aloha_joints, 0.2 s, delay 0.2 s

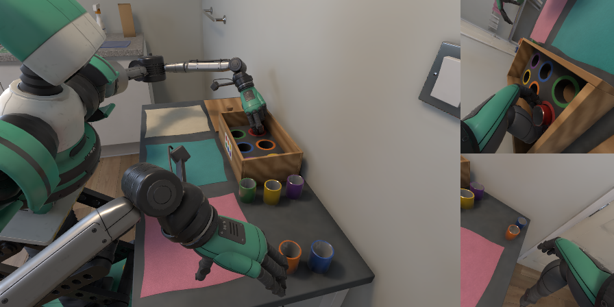R joints 49 85 -16 128 -106 77 -139, 492 -311 917, 0 0 -100, 100 0 0, 96, tips 15 -12 123, 21 106 124, 4 106 125, -13 107 122, -28 104 102. L joints 88 67 -66 89 111 -64 -78, 608 298 844, 37 3 -93, -8 100 0, 43, tips 15 -16 125, 24 -74 126, 6 -74 126, -10 -42 56, -22 -41 51. Torso joints 129. Base. Camera 461 -553 1312, 5 82 -56, 100 -5 2
[1.531, 1.175, -1.154, 1.554, 1.932, -1.125, -1.360, 0.44, 0.015, -0.016, 0.125, 0.024, -0.074, 0.126, 0.006, -0.074, 0.126, -0.010, -0.042, 0.056, -0.022, -0.041, 0.051, 0.862, 1.488, -0.280, 2.239, -1.858, 1.351, -2.433, 1.00, 0.015, -0.012, 0.123, 0.021, 0.106, 0.124, 0.004, 0.106, 0.125, -0.013, 0.107, 0.122, -0.028, 0.104, 0.102, 0.129, 0.000, 0.000, 0.000]

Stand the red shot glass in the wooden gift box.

[1.531, 1.175, -1.154, 1.554, 1.932, -1.125, -1.360, 0.57, 0.015, -0.011, 0.125, 0.024, -0.082, 0.126, 0.006, -0.082, 0.126, -0.010, -0.040, 0.059, -0.021, -0.039, 0.054, 0.862, 1.488, -0.280, 2.239, -1.859, 1.351, -2.433, 1.00, 0.015, -0.012, 0.123, 0.021, 0.106, 0.124, 0.004, 0.106, 0.125, -0.013, 0.107, 0.122, -0.028, 0.104, 0.102, 0.129, 0.000, 0.000, 0.000]
